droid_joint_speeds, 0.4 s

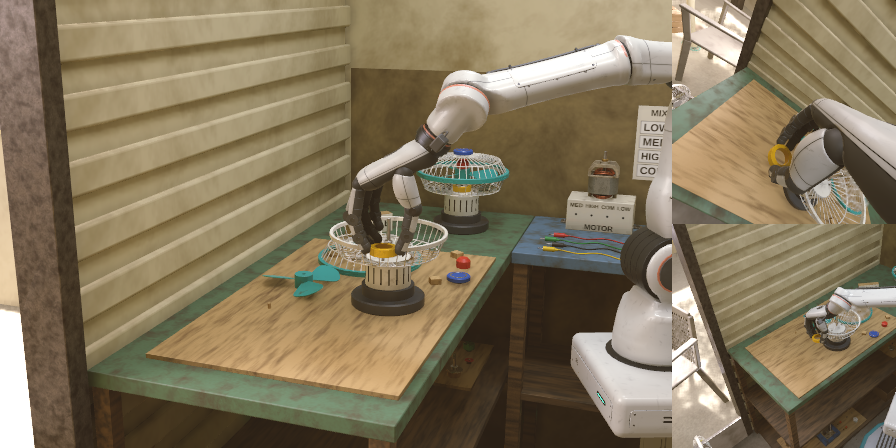R joints -6 -11 114 -36 52 24, 570 14 1042, 0 1 -100, 94 -35 0, 40, tips 22 34 176, 31 95 178, 6 97 178, -18 90 173, -39 93 155. Torso joints 412. Camera 664 1515 1490, -1 -96 -26, -100 1 0

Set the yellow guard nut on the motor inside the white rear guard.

[0.78, -0.07, -0.12, 0.88, -0.02, -1.48, 0.81, 0.000, 0.000, 0.000, 0.000, 0.000, 0.000, 0.000, 0.000, 0.000, 0.000, 0.000, 0.000, 0.000, 0.000, 0.000, 0.000]
